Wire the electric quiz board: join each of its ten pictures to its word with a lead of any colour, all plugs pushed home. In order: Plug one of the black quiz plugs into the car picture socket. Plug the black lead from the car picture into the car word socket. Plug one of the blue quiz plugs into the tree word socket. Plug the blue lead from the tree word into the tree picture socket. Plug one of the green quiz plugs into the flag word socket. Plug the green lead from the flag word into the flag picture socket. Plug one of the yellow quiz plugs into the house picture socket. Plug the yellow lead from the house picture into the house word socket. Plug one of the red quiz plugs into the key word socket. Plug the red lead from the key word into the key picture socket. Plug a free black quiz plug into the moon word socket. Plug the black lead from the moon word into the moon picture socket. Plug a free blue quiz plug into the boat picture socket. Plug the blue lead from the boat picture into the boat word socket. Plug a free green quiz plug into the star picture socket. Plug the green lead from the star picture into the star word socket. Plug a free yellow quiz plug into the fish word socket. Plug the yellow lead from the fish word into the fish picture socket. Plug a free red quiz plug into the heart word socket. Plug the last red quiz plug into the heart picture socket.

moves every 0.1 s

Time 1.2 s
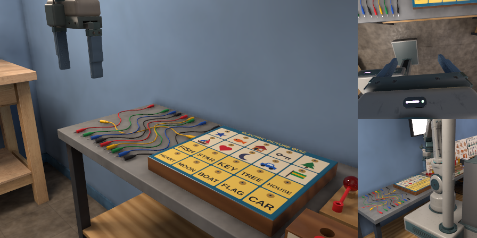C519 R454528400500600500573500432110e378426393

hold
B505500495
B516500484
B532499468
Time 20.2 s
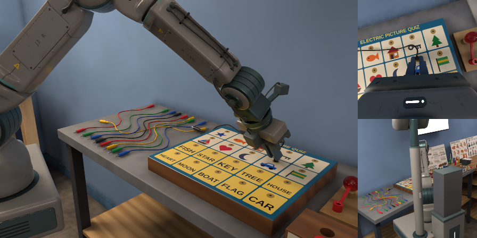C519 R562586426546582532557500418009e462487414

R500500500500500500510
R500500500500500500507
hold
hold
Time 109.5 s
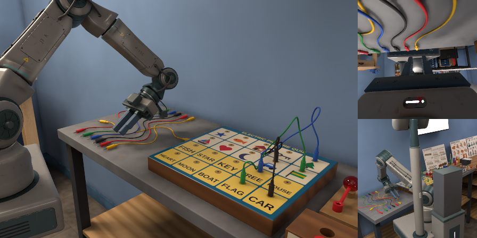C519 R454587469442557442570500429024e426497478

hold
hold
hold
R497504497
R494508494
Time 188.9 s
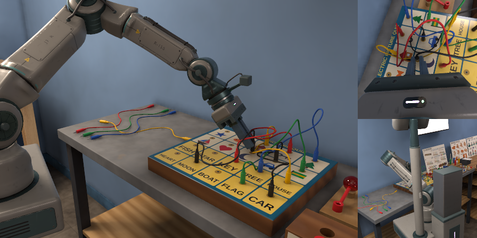C519 R550583439556579474458500409010e440500473

hold
hold
R500505500
R500502500
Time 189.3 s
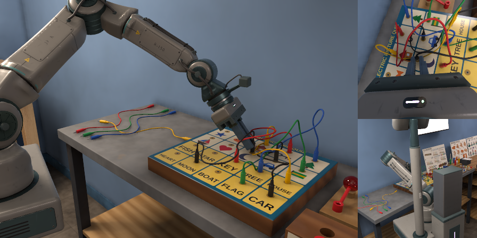C519 R550584439556578474458500409010e440500474

hold
hold
R500505500501500502500
R500508500
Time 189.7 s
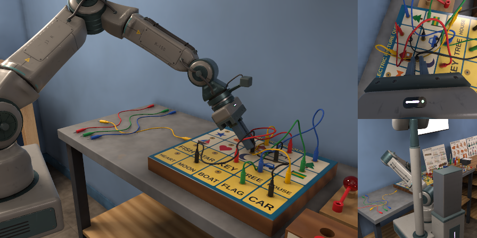C519 R550584439556579475458500409010e441500473

R501508500501500503500
R501508500501500504500
R501505500
R500503500
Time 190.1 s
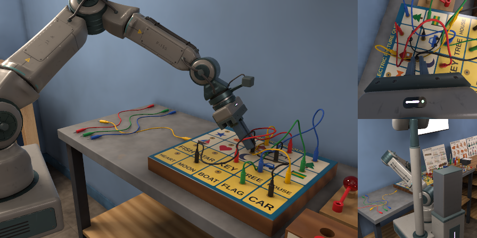C519 R550584439554580475458500409010e441500473

R500502500
hold
R500502500501500501500
hold
hold
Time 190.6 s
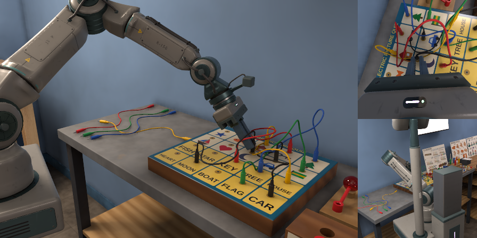C519 R550584439553581475458500409010e442500472

R500499500500500500500
R500496500499500499500
R499492500499500498500
R499491500
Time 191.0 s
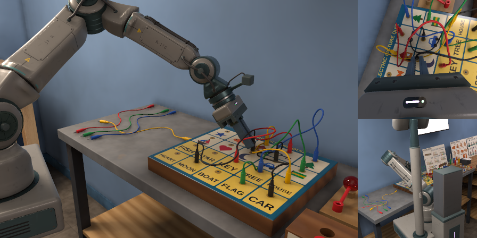C519 R550583439555580474458500409010e440500473

R497491502
R495495503
R494498504
R494500504
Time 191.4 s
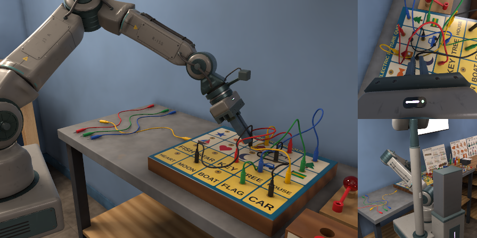C519 R548580440555579475458500409010e438498473

R496500503
hold
hold
hold
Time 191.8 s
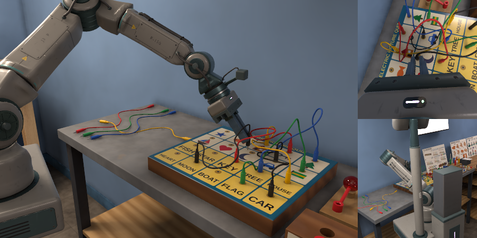C519 R547580440555579474458500409010e437498474

hold
R503500498
R506499496
R507499495
R506500496
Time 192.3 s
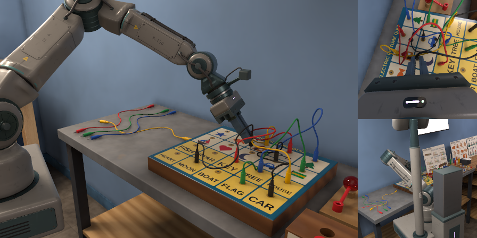C519 R549580439555580474458500409010e439499473

R503502497
R501503499
R500504500
R500505500
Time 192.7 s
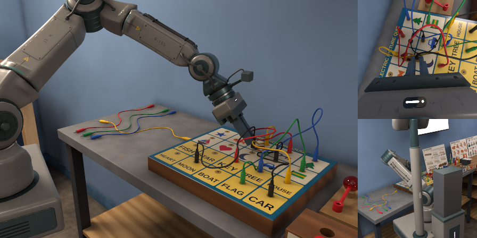C519 R550581439555580474458500409010e440499473

R500504500
hold
hold
R500504500
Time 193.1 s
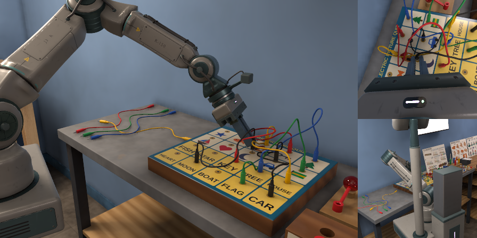C519 R550582439555579474458500409010e440499473

R500508500
R500511500500500500500
R500512500
R500510500
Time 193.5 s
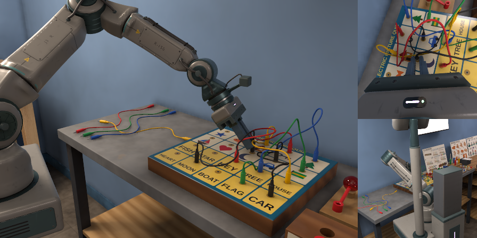C519 R550584439557578474458500409010e441500473

hold
R500503500
R500500500
R500499500
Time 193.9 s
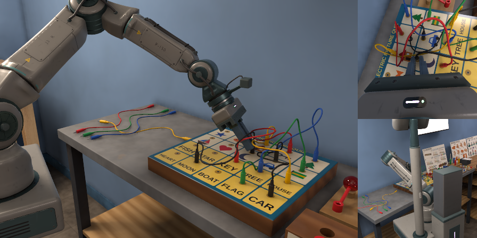C519 R550585439556579474458500409010e441500473

hold
hold
R500499500500500500510
R500499500500500500506
hold
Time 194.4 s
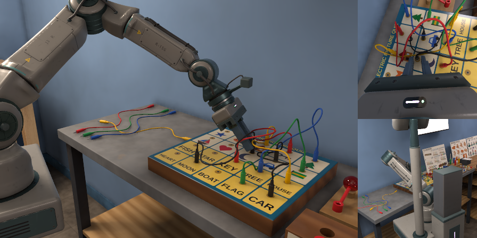C519 R550584439555579474458500409016e441500473

hold
R498497501
R494492502
R489484505500500501500e486494504
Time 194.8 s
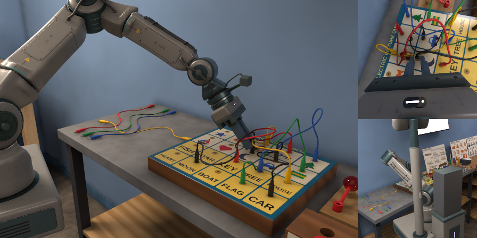C519 R549583439555579474458500409016e440499473

R485476507501500503500e481490504
R485468507502500505500e482486499
R490461504504500506500e488484492
R495457502504500508500
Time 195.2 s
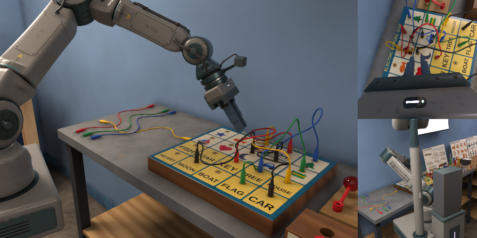C519 R543570442551583477458500409016e433494472

R498455501504500509500
R499458500503500508500
R499464499503500506500
R499477500502500504500
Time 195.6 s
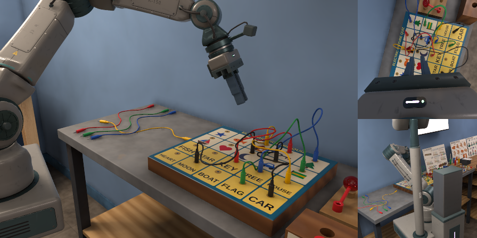C519 R542553442541589481458500409016e433488466

R500490500
hold
R501500500
hold
